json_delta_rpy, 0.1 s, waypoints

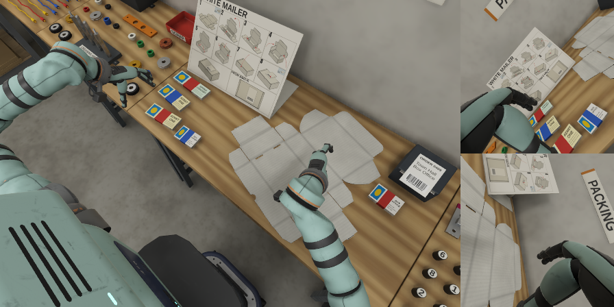R 555 -67 997, 46 -25 -85, 81 51 29, 81, tips 13 -10 103, 18 89 104, 3 90 105. L 352 437 1105, 0 0 -100, -100 0 0, 81, tips 13 10 103, 18 -89 104, 3 -89 105. Base. Camera 197 -133 1678, 29 37 -88, 69 -72 -8

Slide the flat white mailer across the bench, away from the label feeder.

{"right": {"position": {"x": -23.2, "y": -61.5, "z": -17.5}, "rotation": {"roll": 10.2, "pitch": 20.3, "yaw": -22.2}, "thumb": {"thumb_x": -0.1, "thumb_y": 0.1, "thumb_z": 0.0}, "index": {"index_x": 0.0, "index_y": -0.1, "index_z": 0.0}, "middle": {"middle_x": 0.0, "middle_y": -0.1, "middle_z": 0.0}}, "left": {"position": {"x": 0.1, "y": -0.5, "z": 0.2}, "rotation": {"roll": 0.1, "pitch": 0.1, "yaw": 0.0}}, "base": {"forward": -0.1, "left": 0.8, "turn_left": 0.0}}
